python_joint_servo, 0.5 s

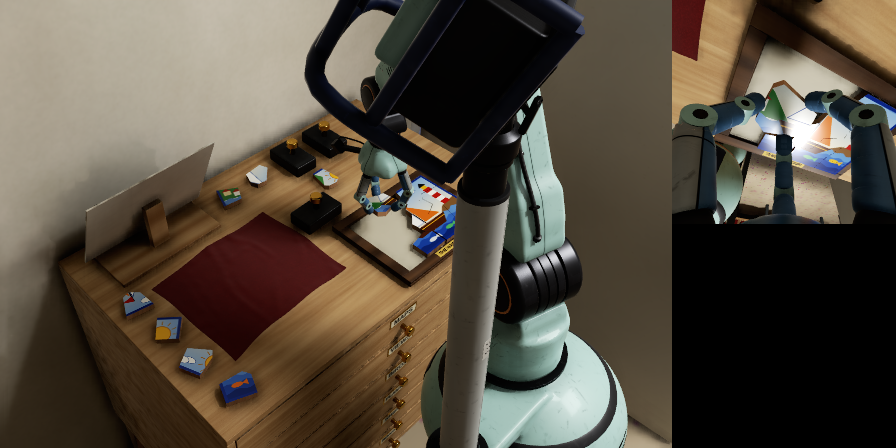R joints 17 17 123 3 36 74, 378 -115 89, 0 1 -100, -6 -100 -1, 44, tips 0 -29 147, 26 15 147, -26 15 147. Torso joints 314. Base. Camera -316 697 1027, 52 -51 -69, -70 -71 0
arm.servo_j([0.298, 0.295, 2.140, 0.051, 0.634, 1.290])
arm.gripper.move(0.044)
arm.move_thumb(0.000, -0.029, 0.147)
arm.move_index(0.026, 0.015, 0.147)
arm.move_middle(-0.026, 0.015, 0.147)
torso.move(0.314)
base.move(0.000, 0.000, 0.000)

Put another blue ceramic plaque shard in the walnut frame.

arm.servo_j([0.391, 0.309, 2.308, 0.063, 0.460, 1.264])
arm.gripper.move(0.029)
arm.move_thumb(0.000, -0.023, 0.145)
arm.move_index(0.019, 0.011, 0.144)
arm.move_middle(-0.018, 0.010, 0.143)
